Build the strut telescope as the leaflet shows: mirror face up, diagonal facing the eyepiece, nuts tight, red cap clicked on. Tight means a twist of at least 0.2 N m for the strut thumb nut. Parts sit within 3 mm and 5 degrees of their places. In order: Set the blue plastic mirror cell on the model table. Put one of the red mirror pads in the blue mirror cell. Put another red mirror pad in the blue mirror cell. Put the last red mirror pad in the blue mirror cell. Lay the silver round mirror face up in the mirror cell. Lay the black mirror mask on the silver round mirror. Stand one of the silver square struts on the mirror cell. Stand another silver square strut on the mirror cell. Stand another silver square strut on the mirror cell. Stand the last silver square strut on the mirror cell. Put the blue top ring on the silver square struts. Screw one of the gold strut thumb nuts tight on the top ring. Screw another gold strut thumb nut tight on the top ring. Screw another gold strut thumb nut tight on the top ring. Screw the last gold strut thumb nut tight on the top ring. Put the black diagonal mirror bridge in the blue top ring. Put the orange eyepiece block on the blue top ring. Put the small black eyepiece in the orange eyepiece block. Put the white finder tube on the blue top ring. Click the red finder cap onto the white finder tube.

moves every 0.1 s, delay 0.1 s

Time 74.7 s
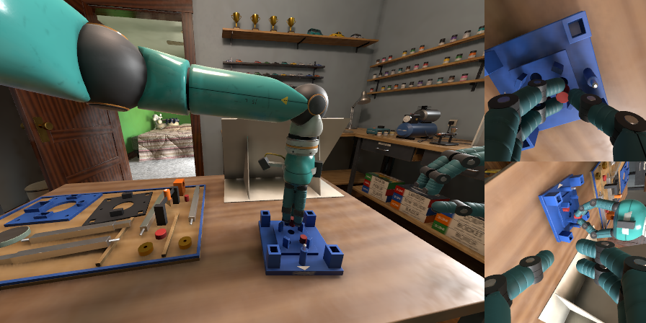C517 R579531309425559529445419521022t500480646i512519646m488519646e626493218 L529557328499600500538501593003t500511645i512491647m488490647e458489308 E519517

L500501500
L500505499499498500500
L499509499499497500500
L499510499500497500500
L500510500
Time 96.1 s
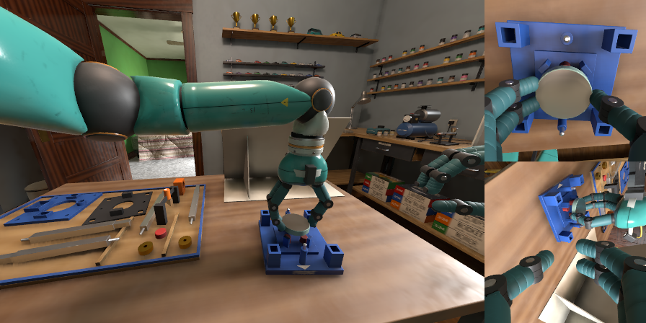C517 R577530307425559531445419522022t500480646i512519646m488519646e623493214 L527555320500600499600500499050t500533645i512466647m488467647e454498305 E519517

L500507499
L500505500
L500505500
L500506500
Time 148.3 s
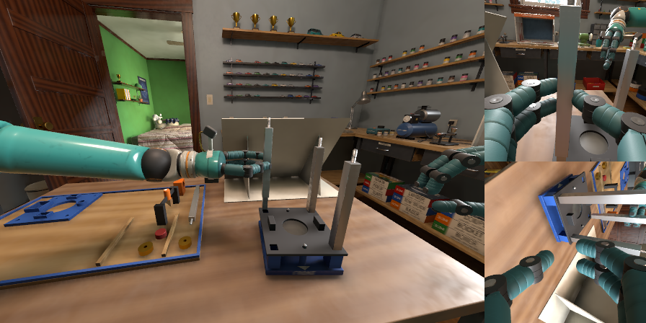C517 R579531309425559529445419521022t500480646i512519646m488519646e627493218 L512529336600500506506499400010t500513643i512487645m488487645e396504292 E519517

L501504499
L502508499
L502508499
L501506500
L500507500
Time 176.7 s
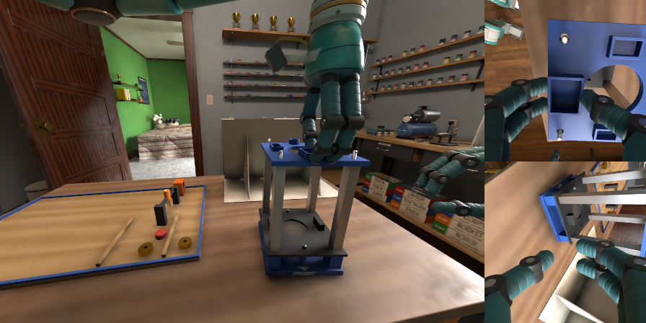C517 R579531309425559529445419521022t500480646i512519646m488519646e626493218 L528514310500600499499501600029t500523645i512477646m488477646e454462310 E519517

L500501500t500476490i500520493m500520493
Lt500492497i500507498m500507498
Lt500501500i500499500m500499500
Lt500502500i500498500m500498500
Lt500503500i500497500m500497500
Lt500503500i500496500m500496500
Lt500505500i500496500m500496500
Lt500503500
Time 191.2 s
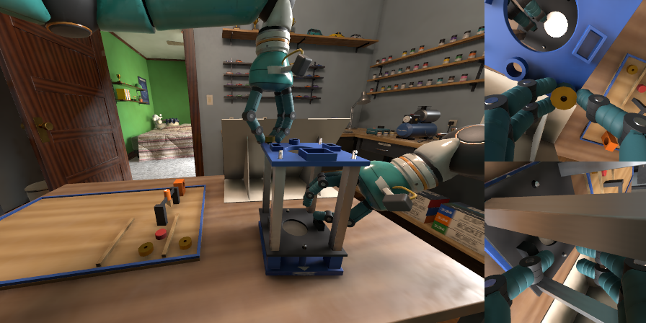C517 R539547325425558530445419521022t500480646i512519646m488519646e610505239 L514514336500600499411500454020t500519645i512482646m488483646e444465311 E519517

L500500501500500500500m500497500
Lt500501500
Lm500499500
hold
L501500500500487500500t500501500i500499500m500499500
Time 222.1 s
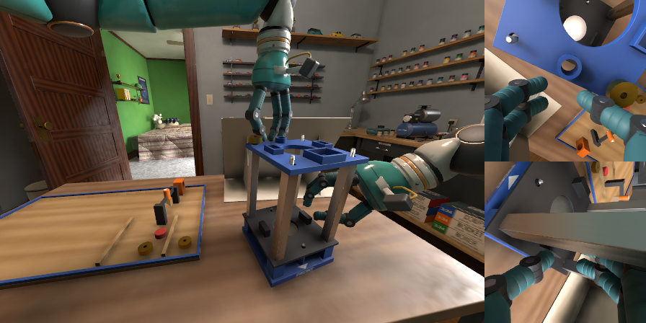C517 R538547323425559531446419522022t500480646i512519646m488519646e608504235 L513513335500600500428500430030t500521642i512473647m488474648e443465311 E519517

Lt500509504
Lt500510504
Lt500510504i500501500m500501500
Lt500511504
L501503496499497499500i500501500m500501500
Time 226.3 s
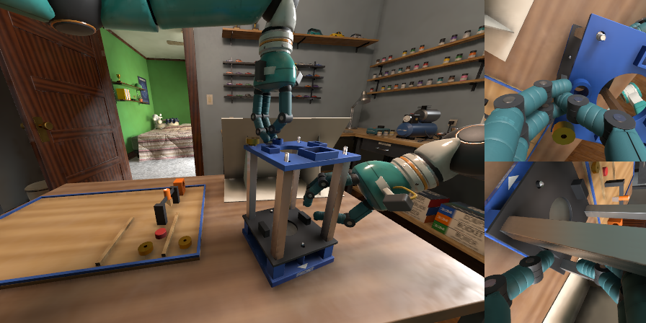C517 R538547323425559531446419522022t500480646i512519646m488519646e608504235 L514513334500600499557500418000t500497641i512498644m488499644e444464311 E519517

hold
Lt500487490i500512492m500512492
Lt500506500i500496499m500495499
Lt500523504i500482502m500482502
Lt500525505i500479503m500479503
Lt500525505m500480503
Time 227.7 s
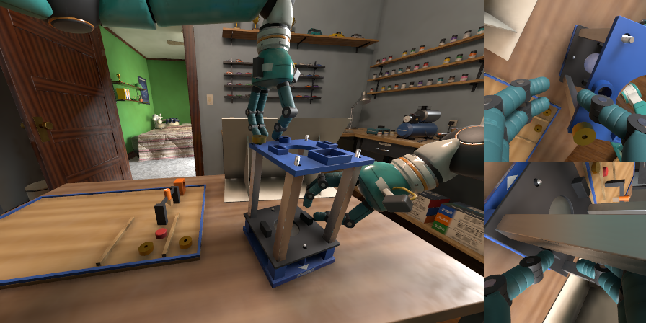C517 R539547323425559531446419522022t500480646i512519646m488519646e610504235 L515511335500600499558499418028t500521644i512476647m488476647e445463311 E519517

Lt500523504
hold
L505507496500492501500t500523504
L505507496500481501500t500513504i500504500m500503500
L505507496500484501500t500500502i500506500m500506500
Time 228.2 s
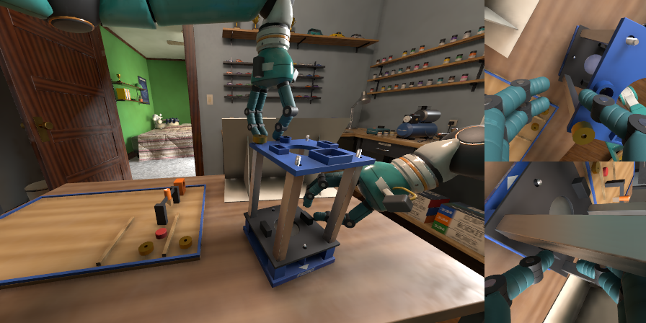C517 R538546324425559531446419522022t500480646i512519646m488519646e608503236 L513510336500600499564499424029t500522645i512476647m488476647e444462312 E519517

Lt500497501
Lt500497501i500506500m500506500
L503504496501500500500t500499502i500506500m500506500
Lt500500503i500506500m500506500
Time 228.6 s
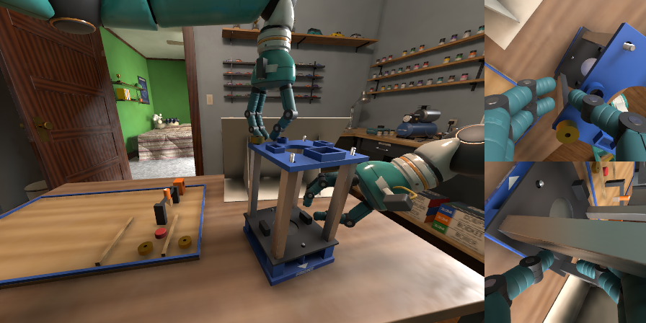C517 R538547323425559531446419522022t500480646i512519646m488519646e608504235 L513512335500600499572500431011t500510643i512483647m488483647e444464311 E519517

L502502497500500500500t500501503i500506500m500506500
L502502498t500500503i500506500m500506500
Lt500498501i500506499m500506499
Lt500498501i500506499m500506499
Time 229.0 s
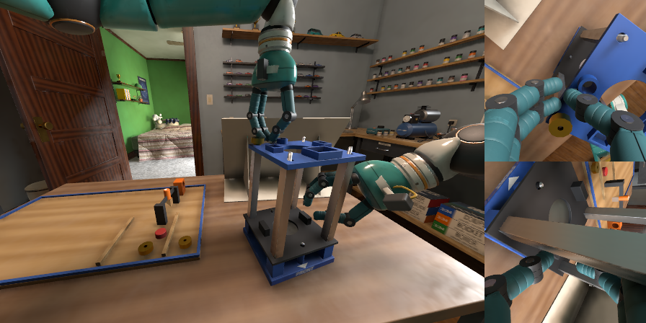C517 R538546323425559531446419522022t500480646i512519646m488519646e608504236 L514513335500600500572500431000t500506645i512490647m488490647e443464311 E519517

Lt500499500i500503499m500503499
Lt500497498i500504498m500504498
Lt500496498m500505498
Lt500496498i500504499m500505498
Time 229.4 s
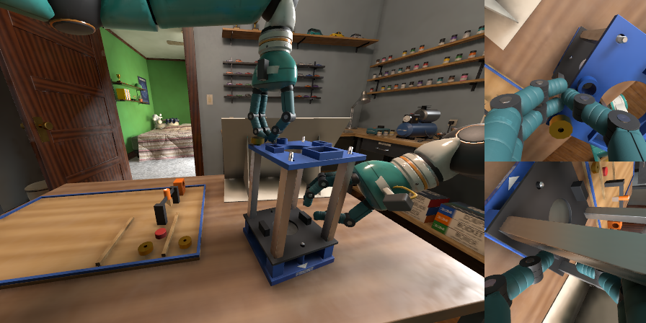C517 R538547323425559531446419522022t500480646i512519646m488519646e608504236 L514513335500600500572500431000t500504644i512494646m488492646e444464311 E519517

Lt500496498i500504499m500505498
Lt500495497i500504498m500506497
Li500505497
Lt500494497m500507497
Lt500494497i500506498
Li500505498
Lt500501500i500500501m500502499
Lt500502501i500499500m500501500
L500500499500508500500
L500500499500518500500
L500500500500516500500t500498499i500502499m500503498
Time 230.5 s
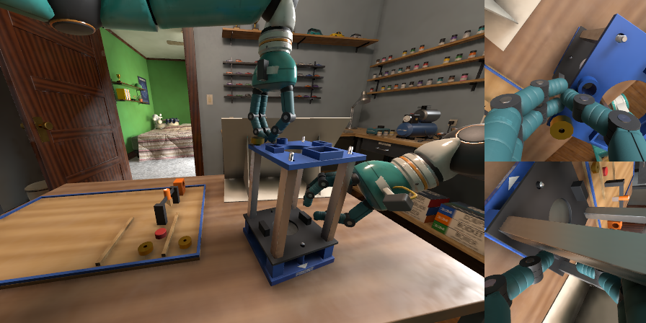C517 R538547323425559531446419522022t500480646i512519646m488519646e608504235 L514513335500600500569500427000t500504644i512494646m488492646e443464311 E519517

Lt500486492i500512494m500512494
Lt500485492m500512494
Li500511495m500511495
Lt500487493i500511495m500511495
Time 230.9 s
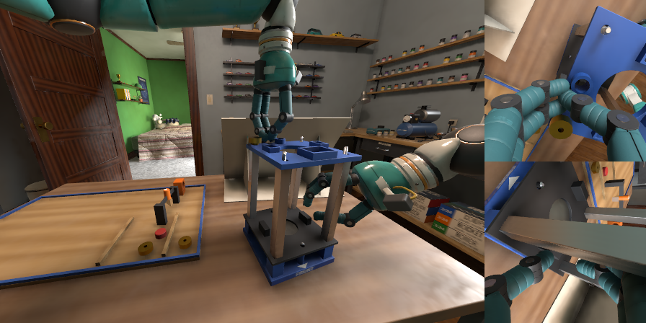C517 R538547323425559531446419522022t500480646i512519646m488519646e608504236 L514513335500600500558500418000t500501642i512496645m488496645e443464311 E519517

Lt500487492i500512494
L500501500500505500500t500486492m500512494
L500501499500515500500t500485491i500513494m500513494
L500500499500518500500
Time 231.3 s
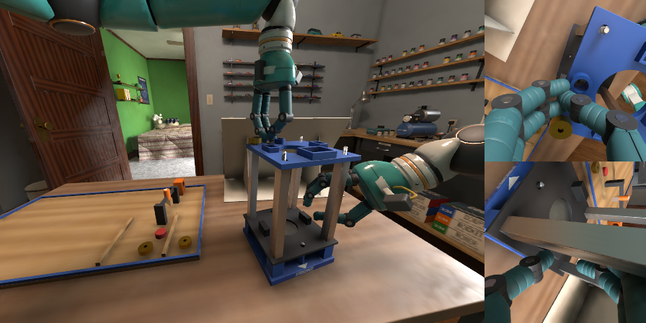C517 R538547323425559531446419522022t500480646i512519646m488519646e608504236 L514513335500600500555500417000t500500642i512496645m488496645e443464311 E519517

hold
Lt500483490i500515493m500514493
Lt500483489i500515492m500515492
Lt500482489i500516492m500516492
Lt500485490i500514493m500513493
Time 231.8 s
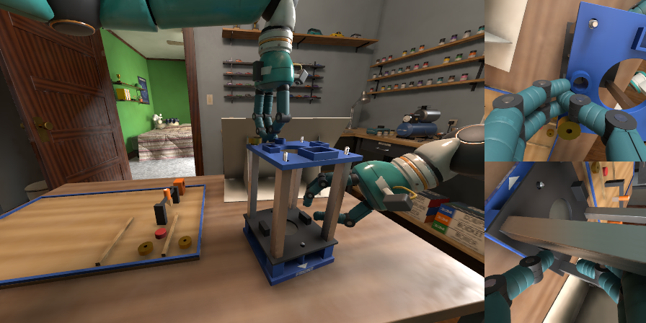C517 R538547323425559531446419522022t500480646i512519646m488519646e608504235 L514513334500600500542500409000t500500642i512497645m488497645e443464311 E519517

Lt500499497i500502498m500501498
Lt500517502i500486501m500486501
Lt500524503i500480502m500480502
Li500481502
L500501500500501500500t500516502i500489501
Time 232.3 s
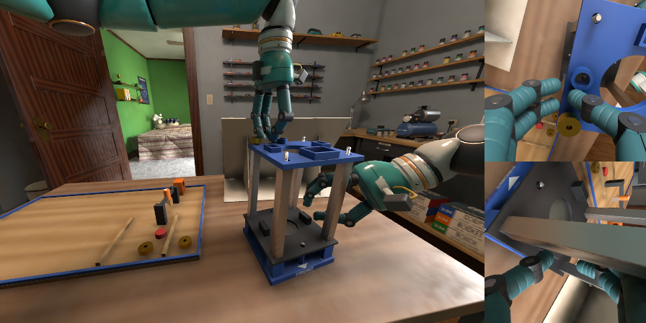C517 R538547323425559531446419522022t500480646i512519646m488519646e608504236 L514513334500600500542500409016t500516644i512484646m488483646e443464311 E519517

Lt500508501
hold
hold
hold
L501501500500479500500
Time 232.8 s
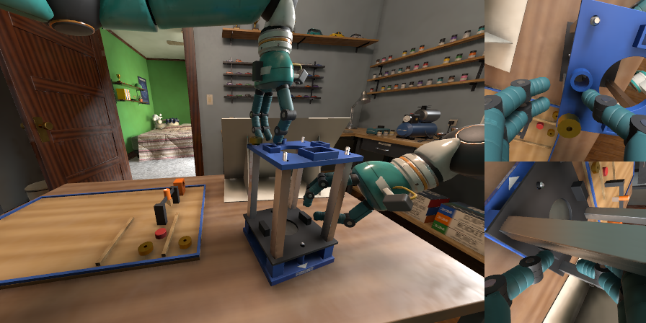C517 R538547323425559531446419522022t500480646i512519646m488519646e608504236 L514513334500600500541500409032t500526645i512477647m488477647e443464311 E519517

L501501501500462500500t500498501i500504500m500504500
L501501501500472500500t500496500i500505500m500505500
L501501501500489500500t500501500i500505500m500505500
Lt500502500i500505500m500505500
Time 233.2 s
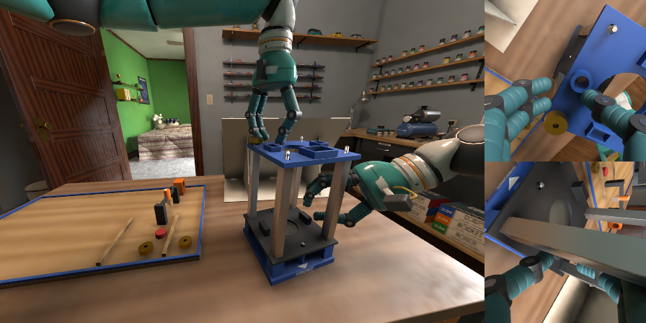C517 R538547323425559531446419522022t500480646i512519646m488519646e608504236 L514513334500600499570499428028t500524646i512479647m488479647e444464311 E519517

Li500505500m500501500
Li500505500m500499500
Li500505500
Li500505500
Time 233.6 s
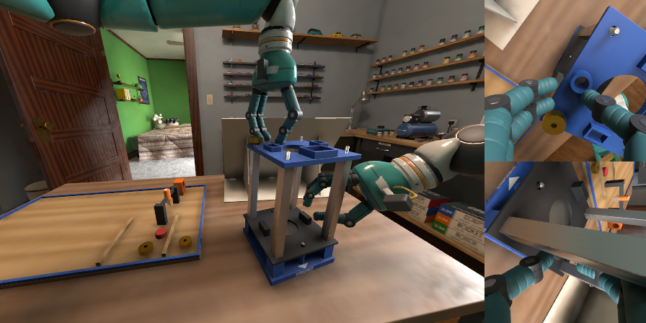C517 R538547323425559531446419522022t500480646i512519646m488519646e608504236 L514513334500600499571499430025t500525645i512485647m488481647e444464311 E519517

Li500505500
Li500505500
Li500505500
Li500505500
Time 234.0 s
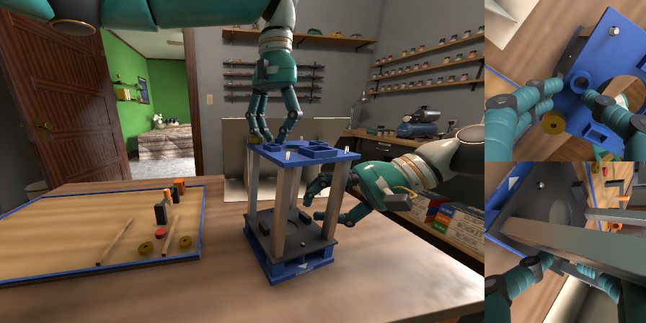C517 R538547323425559531446419522022t500480646i512519646m488519646e608504236 L514513334500600499571499430023t500525645i512490647m488480647e444464311 E519517

Lt500489497i500508496m500509497
Lt500477491i500516491m500518493
Lt500468485i500523486m500525489
hold
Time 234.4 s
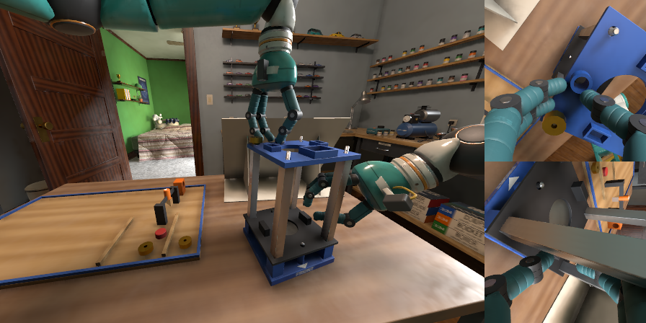C517 R538547323425559531446419522022t500480646i512519646m488519646e608504236 L514513334500600499571499430019t500523645i512493647m488482646e444464311 E519517

Lt500475488i500530483m500513495
Lt500478488i500531484
Lt500486493i500518491m500507499
Lt500487494i500513493m500506499
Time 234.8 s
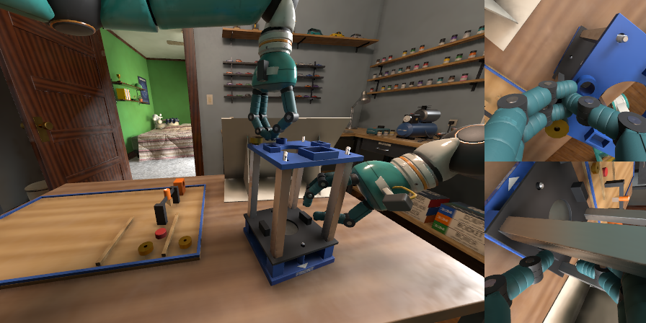C517 R538547323425559531446419522022t500480646i512519646m488519646e608504236 L514513335500600500571500430000t500506638i512504642m488501639e444464311 E519517

Lt500508507i500492505m500492508
Lt500507506i500492504
Lt500505505m500494506
Lt500501503m500499502
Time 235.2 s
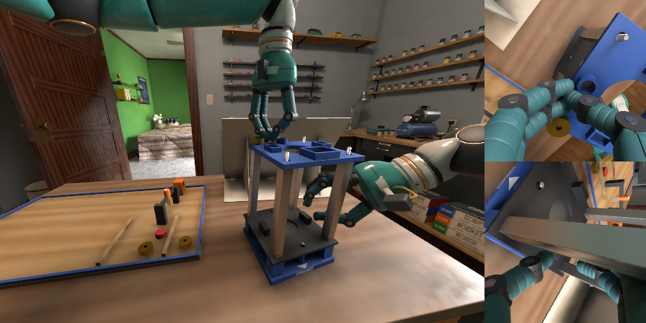C517 R538547323425559531446419522022t500480646i512519646m488519646e608504236 L514513335500600500571500430000t500507642i512499646m488497645e444464311 E519517

Lt500500502
L501501500t500499502
L500500500t500497499i500505498m500505498
Lt500485492i500514493m500515493
Lt500475483i500522487m500523487
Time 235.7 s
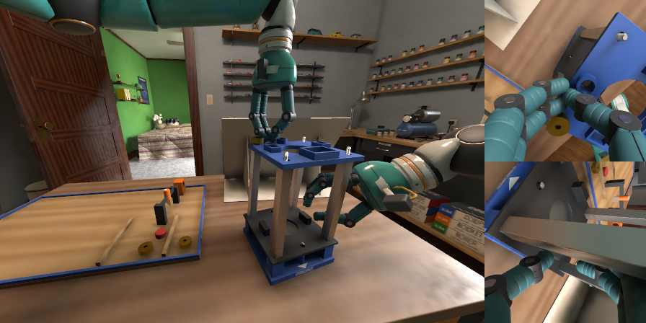C517 R538547323425559531446419522022t500480646i512519646m488519646e608504236 L514513335500600499571499430000t500506645i512496647m488495647e444464311 E519517

Lt500474482i500522486m500523486
Lm500521487
Lt500478485m500519488
R500499500 L500499500t500481487i500517490m500517490
R500495500 L500493500t500487492i500512494m500512494
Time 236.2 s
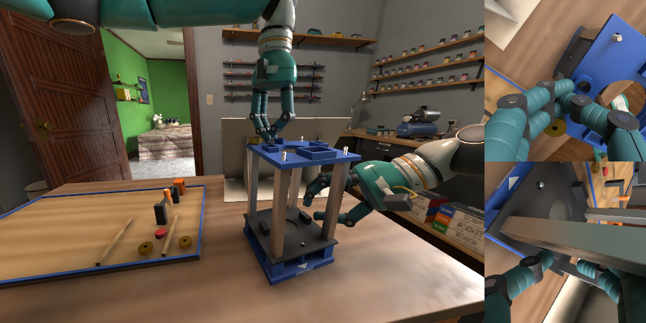C517 R538547323425559531446419522022t500480646i512519646m488519646e608504236 L514513335500600499571499430000t500500642i512500644m488501644e443464311 E519517

R499491500500499500500 L500488500500497500500t500491494i500509495m500509495
R497492502500495500500 L499489500500488500500t500500497i500500498m500500498
R494495504500490500500 L498494499500478500500t500515502i500485502m500484502
R491497506500486500500 L497497499500469500500t500524503i500479502m500476502
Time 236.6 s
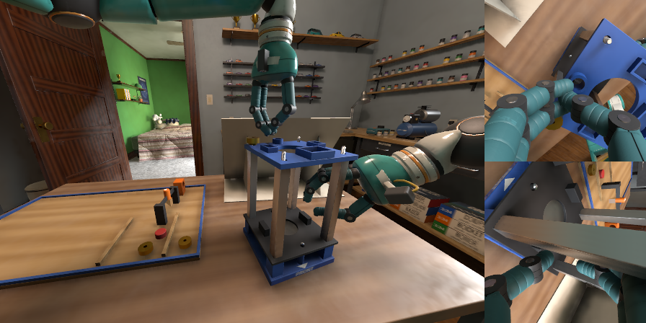C517 R537544323424559529445419520022t500480646i512519646m488519646e607503237 L513509335500600500576499436000t500502642i512499645m488500645e444462311 E519517

R490498507500484500500 L497499498500465500500t500524504i500477503
R490500507500484500500 L496500498500463500500t500514502m500485501
R491500506500485500500 L496500498500463500500
R494500503500491499500 L496500498499463500500m500497500
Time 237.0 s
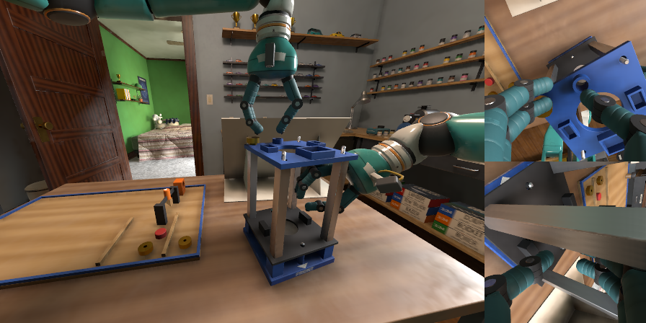C517 R533543326419558511442419507022t500480646i512519646m488519646e598502247 L512508334500600500598500480031t500525645i512477647m488477647e442461311 E519517

L497500498499462500500
L497501498500462500500t500499500i500500499m500501500
L497500498500463500500
L496500499500463500500i500501500
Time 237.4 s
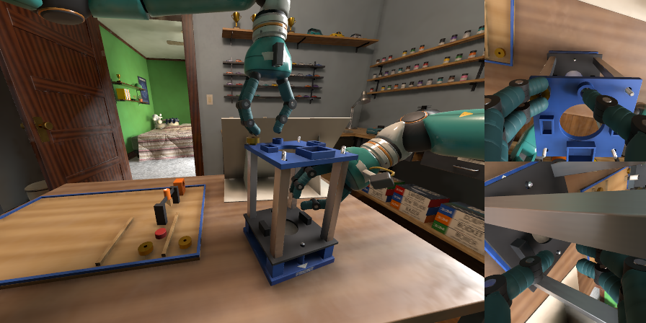C517 R532543326419559505441419503022t500480646i512519646m488519646e594501251 L511508333500600499593500536035t500527645i512475647m488475647e440461311 E519517

L496500499500462500500i500501500m500501500
L497500498500463500500
L497500498500463500500
L497500498500462500500
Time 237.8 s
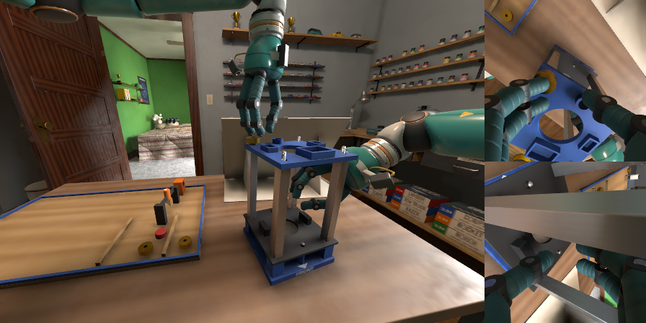C517 R532543326419559505441419503022t500480646i512519646m488519646e594501251 L509508332500600500560500580033t500526645i512476647m488476647e438461311 E519517

L497500498499462500500
L497500498499463500500
L497500498500463500500
L497500498500463500500
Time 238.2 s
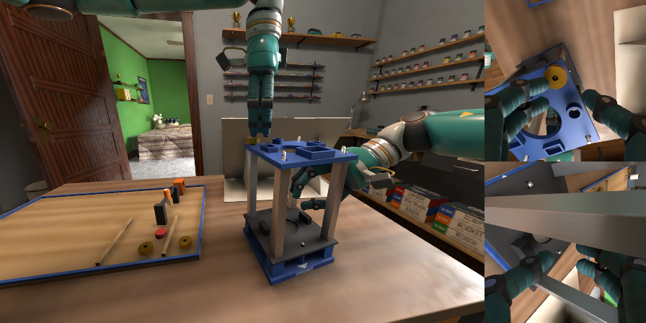C517 R532543326419559505441419503022t500480646i512519646m488519646e594501251 L508508331500600499508501600033t500526645i512476647m488476647e437460311 E519517

L496500498500463500500
L496500499500462500500
L496500499500462500500
L497500498500462500500
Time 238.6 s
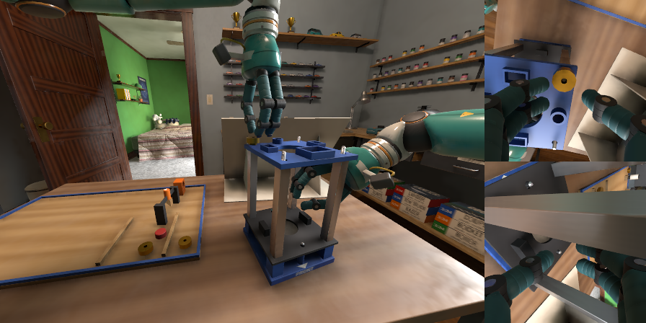C517 R532543326419559505441419503022t500480646i512519646m488519646e594501251 L506508331500600500454500589033t500526645i512476647m488476647e435459311 E519517

L497500498499463500500
L497500498499463500500
L496500498500463500500
L496500498500463500500
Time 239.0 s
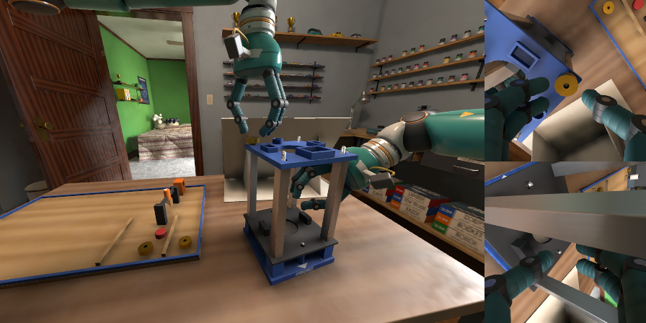C517 R532543326419559505441419503022t500480646i512519646m488519646e594501251 L505508330500600499414501550033t500526645i512476647m488476647e433459311 E519517

L497500499500466500500
L499500499500480500500
L500500499500493500500
hold
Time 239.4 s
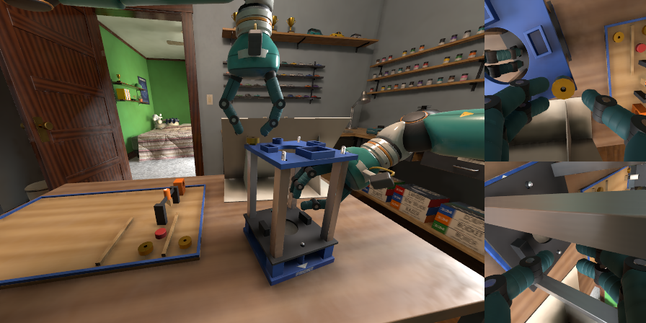C517 R532543326419559505441419503022t500480646i512519646m488519646e594501251 L503508329500600500400500507033t500526645i512476647m488476647e432458310 E519517

hold
R500502500 L500505500
R500505500 L500509500
R500507500 L500511500
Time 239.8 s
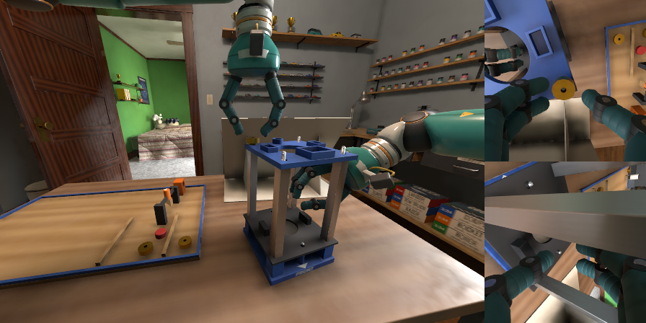C517 R532543326419559505441419503022t500480646i512519646m488519646e594501251 L503509329500600500400500506033t500526645i512476647m488476647e432458310 E519517

R500507500499500501500 L500509501
R500507500 L500505500
R499507500 L500502500
hold
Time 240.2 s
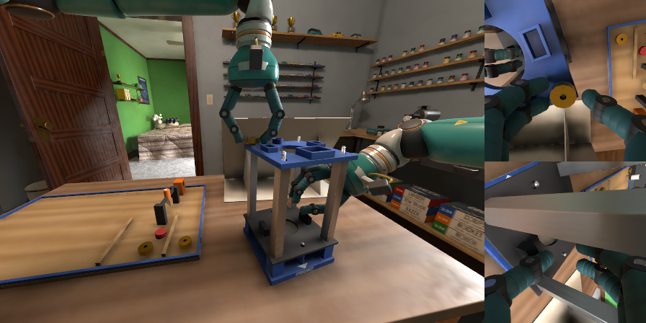C517 R531546326419558504442419504022t500480646i512519646m488519646e593503251 L503513329500600500400500506033t500526645i512476647m488476647e431460311 E519517

hold
Rt500497501 Lt500497501i500504500m500505500
Lt500496501i500505500
Rt500496501 Lt500496500i500505500m500505500
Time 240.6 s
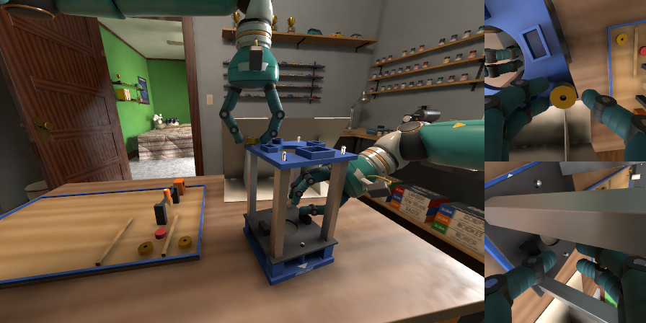C517 R531547326419558504442419503019t500482645i512519646m488519646e593503251 L503513329500600500400500506032t500525645i512476647m488477647e431460311 E519517

Rt500495501 Lt500494500i500505500m500505500
Rt500495502 Lt500496499i500502499m500503499
Rt500494502 Lt500487495i500509497m500510496
Lt500481491i500514494m500516494
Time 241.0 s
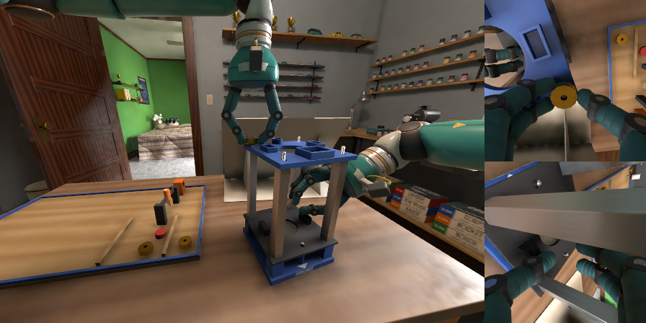C517 R531547326419558504442419503020t500482645i512519646m488519646e593503251 L503513329500600500400500506021t500520646i512482646m488482647e431460311 E519517

Rt500494502
Rt500493502 Lt500482492i500515495m500515495
Lt500481492i500515495
Rt500493502 Lt500480491m500515494
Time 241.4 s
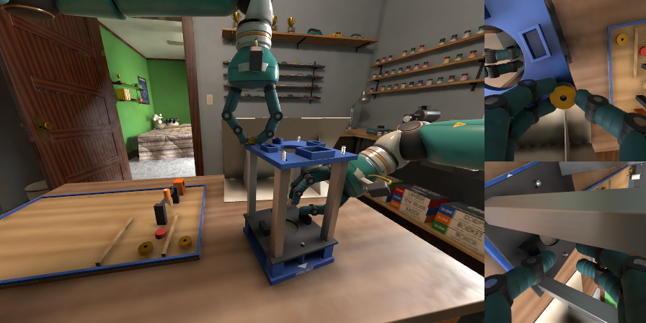C517 R531546326419558504442419503020t500482645i512519646m488519646e593503251 L503513329500600500400500506016t500517644i512484645m488484646e431460311 E519517

Rt500493502
Rt500492502 Lt500481492
L500499500500504500500t500482492m500514494
L500499501500523500500
Rt500492502 L500500501500544501500t500483493i500513495m500513495
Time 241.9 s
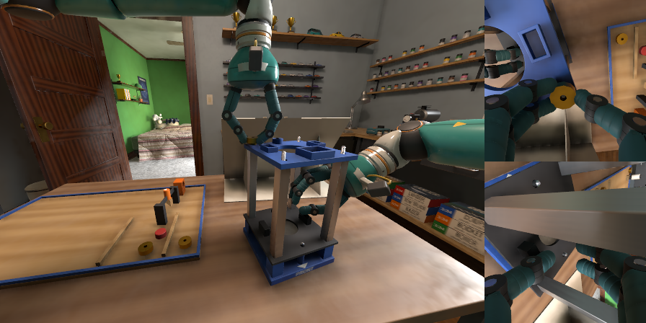C517 R531546326419558504442419503021t500481645i512519646m488519646e593503251 L503513329500600500400500509016t500517644i512484646m488484646e431460311 E519517

L501500501500554501500e502499500
Rt500492502 L501499501500555500500t500484493
L500499501500556500500
Rt500491502 L501500501500555500500
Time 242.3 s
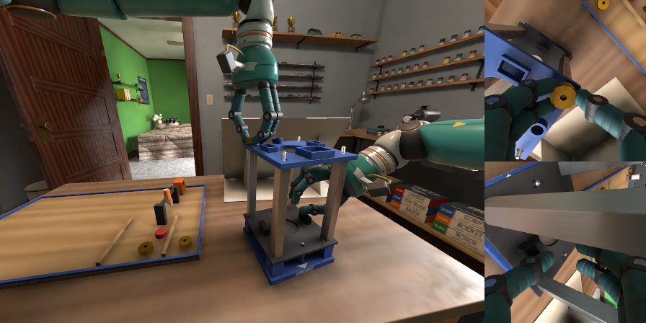C517 R531546326419558504442418503021t500481645i512519646m488519646e593503251 L504513330500600499432500573016t500517644i512484646m488485646e432460311 E519517

L501500501500556500500i500512496m500512496
L501500501500556500500t500485494
L501500500500555500500
L501500500500556500500
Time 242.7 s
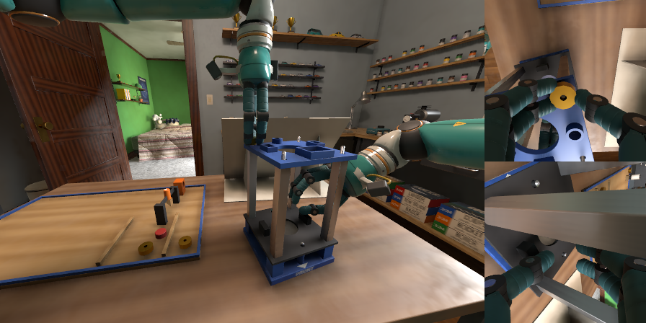C517 R531546326419558504442418503022t500480645i512519646m488519646e593503251 L504513330500600499508501600016t500517644i512484646m488484646e432462311 E519517

Rt500491503 L501500500501556500500
L501500500501556500500
L501500499500556500500
L501500499500556500500t500486494i500511496m500511496
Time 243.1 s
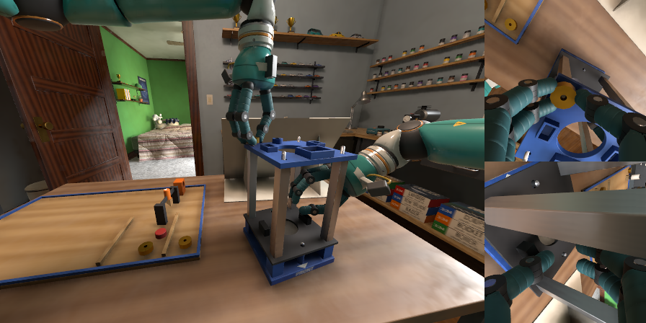C517 R531546326419558504442418503022t500480646i512519646m488519646e593503251 L504513330500600500579500561016t500517645i512484646m488484646e433463311 E519517

L501500499500556500500
Rt500491502 L500499499500556500500i500510496m500510496
L500499500500555500500
L500500500500556500500
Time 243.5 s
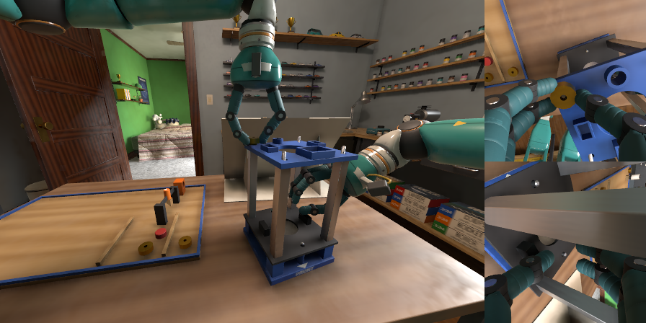C517 R531546326419558504442418503022t500480646i512519646m488519646e593503251 L505513329500600499598500482016t500517645i512484646m488484646e433464311 E519517

L500500499500556500500
L499499499500556500500
L499499500500556500500i500511496m500511496
L499500501500556500500
